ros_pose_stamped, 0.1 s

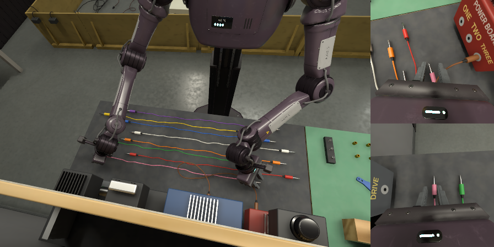R 506 -522 887, 3 -57 -82, -100 -5 0, 24. L 508 187 887, 21 53 -82, 93 -37 0, 30. Base. Camera 702 -17 1731, -43 -15 -89, -18 98 -7
right_pose: {position: {x: 0.5058, y: -0.5225, z: 0.8868}, orientation: {x: 0.691, y: -0.657, z: 0.216, w: 0.207}}
right_gripper: {position: 0.0238}
left_pose: {position: {x: 0.5084, y: 0.1869, z: 0.8874}, orientation: {x: -0.789, y: -0.536, z: -0.248, w: 0.169}}
left_gripper: {position: 0.0297}
base: {forward: 0.0000, left: 0.0000, turn_left: 0.000}

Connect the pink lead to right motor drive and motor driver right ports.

right_pose: {position: {x: 0.5036, y: -0.5213, z: 0.8864}, orientation: {x: 0.680, y: -0.669, z: 0.212, w: 0.211}}
left_pose: {position: {x: 0.5052, y: 0.1860, z: 0.8768}, orientation: {x: -0.784, y: -0.544, z: -0.247, w: 0.168}}
